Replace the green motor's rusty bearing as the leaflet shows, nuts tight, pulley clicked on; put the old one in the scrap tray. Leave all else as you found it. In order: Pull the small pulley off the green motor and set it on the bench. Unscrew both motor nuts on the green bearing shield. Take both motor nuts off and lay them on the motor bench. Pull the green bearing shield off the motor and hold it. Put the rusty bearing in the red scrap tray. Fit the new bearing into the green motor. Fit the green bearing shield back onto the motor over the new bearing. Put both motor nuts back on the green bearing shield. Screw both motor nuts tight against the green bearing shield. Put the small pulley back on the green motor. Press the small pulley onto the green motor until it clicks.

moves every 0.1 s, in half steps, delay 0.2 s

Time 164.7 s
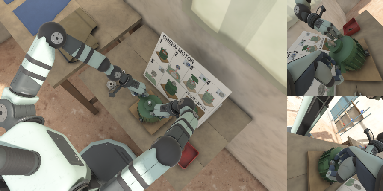C570 R506756312495600501400495506011t514523590i515556592m505536562r492533555e508667263 L482754341505600499401505514011t514477590i515444591m506463562r492466555e416650355

R497498494500410500500 L499500499503412503500
R497498494500412500500 L499500499504414502500
R497500494499408499500t500503500i500496500 L501498499504410502500t500497500i500503500
R497502494499402499500t500505500i500495500 L500500497504402502500t500495500i500504500
R497500497499420499500i500495500 L500500497503418500500i500504500
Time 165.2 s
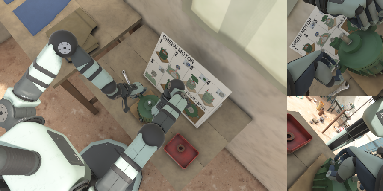C570 R506756311496600497431495428011t514523590i515556592m505536562r492533555e496679275 L481754341504600502423504436011t514477590i515444591m506463562r492466555e429649343

Ri501495500 Li500504500
R497498497500496500500i500499499 L499502499501492501500t500503500i500504500
R497500497500508500500t500501500i500500499 L497502500501506501500i500504500
R499500499500530500500t500502500 L500500500500528500500i500505500
R499498499500566500500t500503500 L500500500499564499500t500499500i500501500
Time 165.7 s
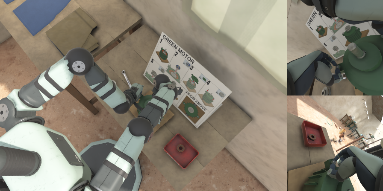C570 R506756311499600495476495403003t514528590i515551592m505536562r492533555e488681280 L482754341502600505465505407004t514473590i515450591m506463562r492466555e440654332

R497498497500590500500t500503500 L499500499497588500500t501496499i501502499m500500499r500500499
R499498499501592499500t500500499i500498499 L499500496497590500500t501494498i501504497m500500497r500500497
R499498499501588499500t501502498i501496498m500500499r500501499 L499498496499586499500i501505497
R499498496500590500500t501505497i501494497m501500497r500500498 L499498493497586497500t500494498i501507497m500500497
R500498494500594500500r500500497 L499498493497592497500m500500497r500500498
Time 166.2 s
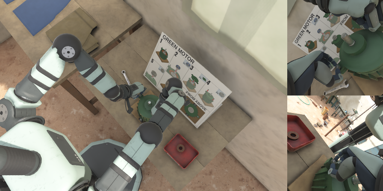C570 R506756312496600496426495432003t514529591i515552592m505536562r492533555e497679275 L482754342503600503420504440004t515473590i516451592m506463561r492466554e429649344

R500496494501598501500t502506498m500500497 L500498492497598497500t501495498r500500498
R500496494503602500500m500500497r500500498 L500498492499602499500m500500497r500500498e477528528
R500496494503606500500i501496499r500500498 L499498490499606499500r500500498
R497498494500608500500t503506497m500500497r500500498 L497498491497608497500i501508495m500500498r500500498
R497498494500608500500r500500498 L496500490499608499500m500500498r500499498
